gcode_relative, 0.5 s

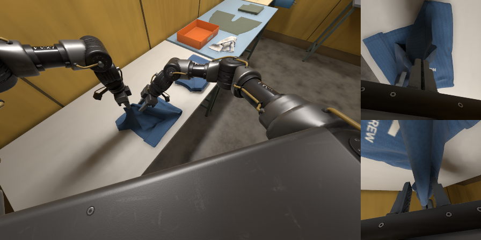R 559 91 946, -1 70 -71, -100 -1 0, 37. L 557 150 977, 0 0 -100, 99 16 0, 3. Base. Head -15 60. Camera 115 -17 1491, 48 -13 -87, -26 -97 0

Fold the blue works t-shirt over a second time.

T1 G91 G1 X0.0 Y0.0 Z0.0 A0.0 B0.0 C0.0 S3.3
T2 G91 G1 X0.0 Y0.0 Z0.0 A0.0 B0.0 C0.0 S0.5
